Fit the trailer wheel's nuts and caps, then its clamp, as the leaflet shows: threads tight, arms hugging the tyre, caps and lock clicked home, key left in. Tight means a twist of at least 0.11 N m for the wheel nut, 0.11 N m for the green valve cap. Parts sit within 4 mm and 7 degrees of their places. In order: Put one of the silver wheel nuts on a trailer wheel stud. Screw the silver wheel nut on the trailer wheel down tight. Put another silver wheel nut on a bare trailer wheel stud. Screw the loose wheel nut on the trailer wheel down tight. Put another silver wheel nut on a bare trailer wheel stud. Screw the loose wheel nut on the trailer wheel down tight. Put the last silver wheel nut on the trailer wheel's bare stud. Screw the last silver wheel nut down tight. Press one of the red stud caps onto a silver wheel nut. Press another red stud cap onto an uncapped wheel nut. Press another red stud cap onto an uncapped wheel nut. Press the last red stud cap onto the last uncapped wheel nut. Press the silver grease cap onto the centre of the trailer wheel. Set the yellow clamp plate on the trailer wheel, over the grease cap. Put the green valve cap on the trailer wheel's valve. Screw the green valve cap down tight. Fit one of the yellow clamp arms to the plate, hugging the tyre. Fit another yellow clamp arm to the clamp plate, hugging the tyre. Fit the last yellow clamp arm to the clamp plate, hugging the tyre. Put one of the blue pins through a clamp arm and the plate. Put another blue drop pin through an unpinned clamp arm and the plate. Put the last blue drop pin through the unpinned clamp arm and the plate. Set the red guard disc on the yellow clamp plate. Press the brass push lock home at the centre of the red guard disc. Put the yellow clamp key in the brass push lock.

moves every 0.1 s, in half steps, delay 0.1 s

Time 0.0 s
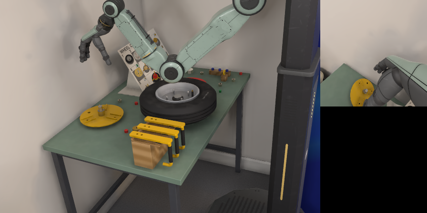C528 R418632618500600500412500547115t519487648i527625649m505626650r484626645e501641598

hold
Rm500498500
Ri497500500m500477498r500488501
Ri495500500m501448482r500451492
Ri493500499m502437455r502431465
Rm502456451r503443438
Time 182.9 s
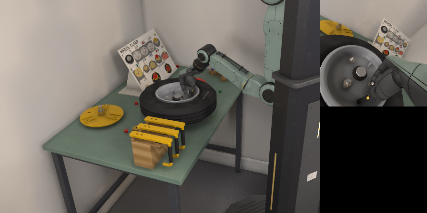C528 R518696653500600500443500582009t521537648i521578650m508553585r486549575e601664576

Rt487503500i511498500
Rt485507500i513493500
Rt490508500i509492500
Rt498509499i502492499
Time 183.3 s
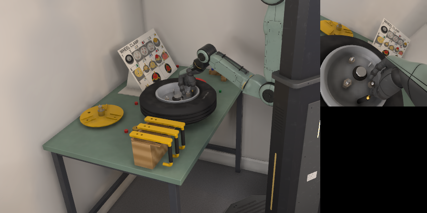C528 R518696653500600500443500582003t506541649i534574650m508553585r486549575e601664576

Rt506510499i497490498
Rt509511498i494489497
Rt510506499i496493498
Rt510506499
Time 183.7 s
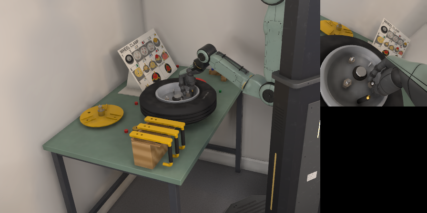C528 R518696653500600500443500582000t507547648i533567650m508553585r486549575e601664576

Rt510506499i496494497
Rt511507498i495494497
Rt512507498i494494497
Rt512508497i494493497
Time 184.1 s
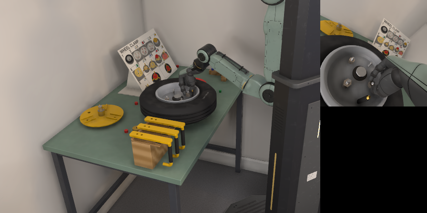C528 R518696653500600500443500582000t511544648i529571650m508553585r486549575e601664576

Rt512509496i495491496
Rt511511496i496490496
hold
Rt503499500i498501500
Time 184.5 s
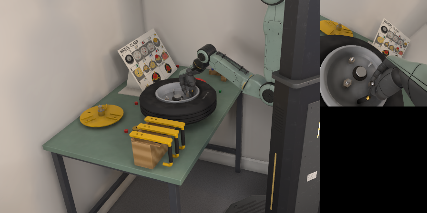C528 R518696653500600500443500582003t519541648i522574650m508553585r486549575e601664576

Rt502496500i499504500
R500500500t501496500
Rt496497500i503502500
Rt489501500i509499500
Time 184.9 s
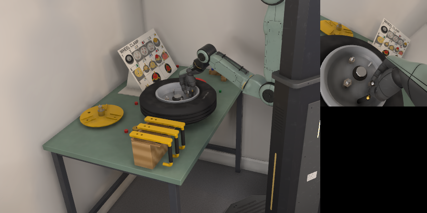C528 R518696653500600500443500582009t520537648i522578650m508553585r486549575e601664576

Rt485505500i513495500
Rt487508500i512493500
Rt495508499i506493499
Rt504510499i499491498
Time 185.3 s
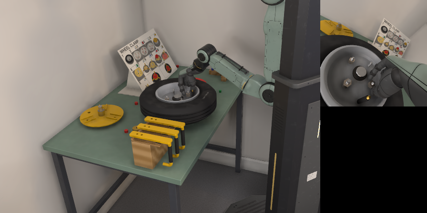C528 R518696653500600500443500582000t504544648i536571650m508553585r486549575e601664576

Rt509511498i494489497
Rt511507500i495492498
Ri496494498
Rt510506499i496494498
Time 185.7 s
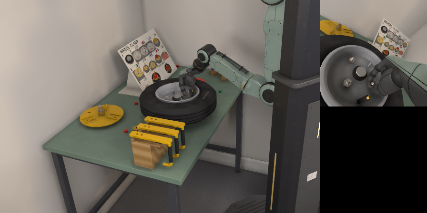C528 R518696653500600500443500582000t508546649i533567650m508553585r486549575e601664576

Rt510507498i495494497
Rt511507497i495494497
Rt512508497i495493497
Rt512509497i495492497
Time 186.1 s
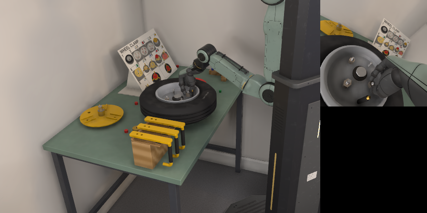C528 R518696653500600500443500582000t511543648i529571650m508553585r486549575e601664576

Rt511510496i495491496
Rt510512496
Rt505500500i498501500
Rt503498500i499503500
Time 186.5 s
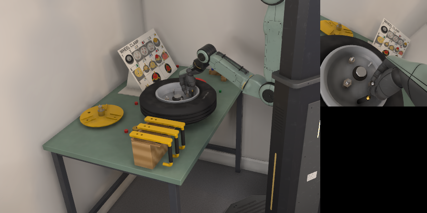C528 R518696653500600500443500582004t519541648i521574650m508553585r486549575e601664576

Rt501496500i499504500
Rt498497499i501503499
Rt493499500i507501500
Rt487503500i512497500
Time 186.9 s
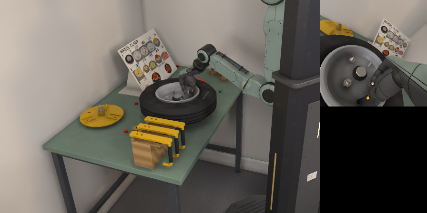C528 R518696653500600500443500582009t518537648i524578649m508553585r486549575e601664576

R500500500t486507500i513493500
Rt491508500i508492500
Rt500509499i501492499
Rt507511499i496490498
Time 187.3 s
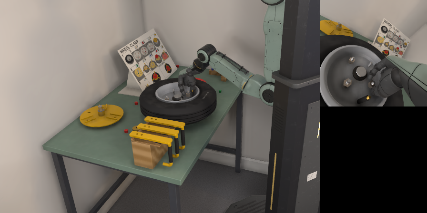C528 R518696653500600500443500582000t505545648i536569649m508553585r486549575e601664576

Rt509511498i494489497
Rt510506499i496494498
Ri496494498
Rt511506499i496494498
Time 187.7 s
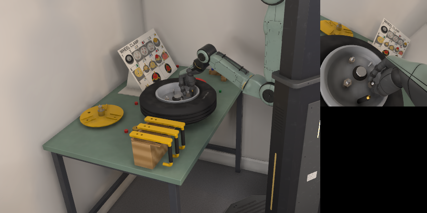C528 R518696653500600500443500582000t508546648i533568650m508553585r486549575e601664576

Rt511507498i495494497
Rt511508497i494494496
Rt511509496i494493496
Rt511510497i495491497
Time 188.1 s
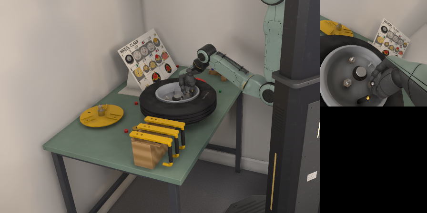C528 R518696653500600500443500582001t512543648i527572650m508553585r486549575e601664576

Rt511511496i497490497
hold
Rt503499500i498501500
Rt501496500i499504500
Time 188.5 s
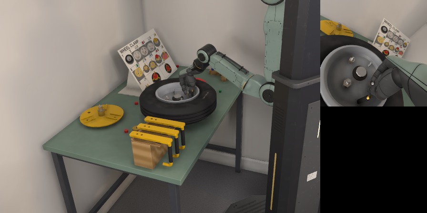C528 R518696653500600500443500582004t520541648i521574650m508553585r486549575e601664576

Rt500496500i500504500
Rt495497500i504502500
Rt489501500i510499500
Rt485506500i513494500
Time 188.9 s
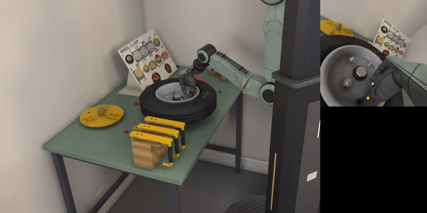C528 R518696653500600500443500582010t518537648i524578650m508553585r486549575e601664576

Rt488508500i511493500
Rt496509499i504492499
Rt505510499i498491498
Rt509511499i494489497
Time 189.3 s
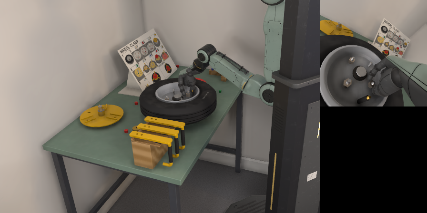C528 R518696653500600500443500582000t505546648i536569650m508553585r486549575e601664576

Rt510507500i495493498
Rt510506499i496494498
Rt510506498i496494497
Rt511506498i496494497
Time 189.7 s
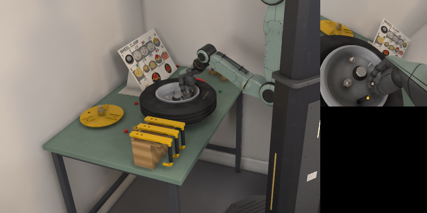C528 R518696653500600500443500582000t508545649i532569650m508553585r486549575e601664576

Rt511507498i495493497
Rt512508497i495493497
Rt512509497i495492497
Rt511511496i495491496
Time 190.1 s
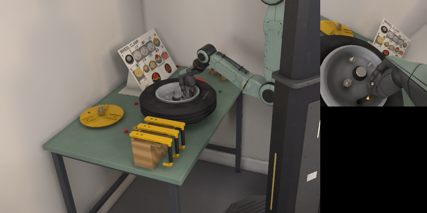C528 R518696653500600500443500582002t515542649i526573650m508553585r486549575e601664576

Rt509512496
Rt504500500i497501500
Rt502497500i499503500
Rt502496500i500504500
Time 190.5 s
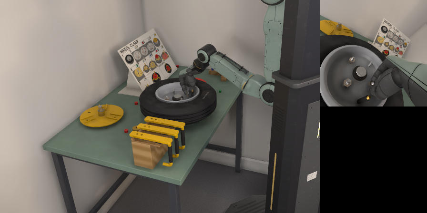C528 R518696653500600500443500582005t520540649i521575650m508553585r486549575e601664576

Rt498497499i502503499
Rt491500500i508500500
Rt486504500i513496500
Rt486508500i513493500
